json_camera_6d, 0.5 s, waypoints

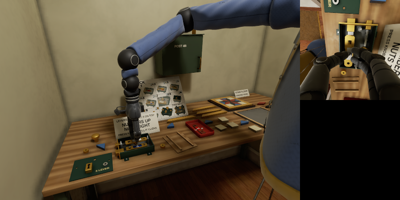R -68 176 721, 6 96 29, -27 -26 93, 6, tips 0 -15 176, 15 13 178, -15 13 178. Base. Camera 484, -5 -94 -34
{"arm": {"position": [-0.068, 0.176, 0.721], "rotation": [-0.960, 0.137, -0.246, -0.274, -0.262, 0.925], "gripper": 0.006, "thumb": [0.000, -0.015, 0.176], "index": [0.015, 0.013, 0.178], "middle": [-0.015, 0.013, 0.178]}, "base": [0.000, 0.000, 0.000]}

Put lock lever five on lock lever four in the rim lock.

{"arm": {"position": [-0.067, 0.190, 0.725], "rotation": [-0.960, 0.139, -0.245, -0.274, -0.262, 0.925], "gripper": 0.000, "thumb": [0.000, 0.009, 0.163], "index": [0.015, -0.006, 0.169], "middle": [-0.015, -0.006, 0.169]}, "base": [0.000, 0.000, -0.001]}
